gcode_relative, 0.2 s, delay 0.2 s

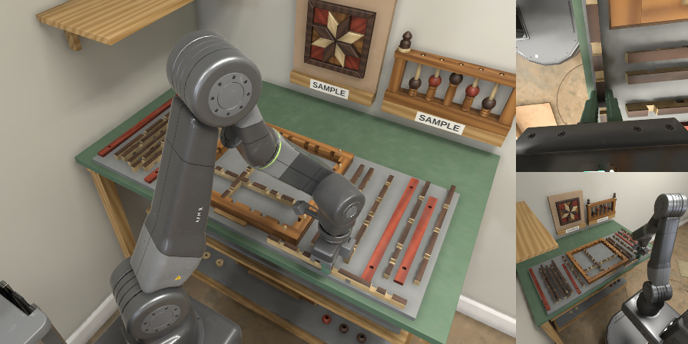R 367 -234 852, 0 0 -100, 100 -1 0, 11. Base. Camera -165 -384 1661, 61 39 -69, 53 -85 -1

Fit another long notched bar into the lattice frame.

G91 G1 X0.0 Y0.0 Z19.2 A0.0 B0.0 C0.0 S0.0
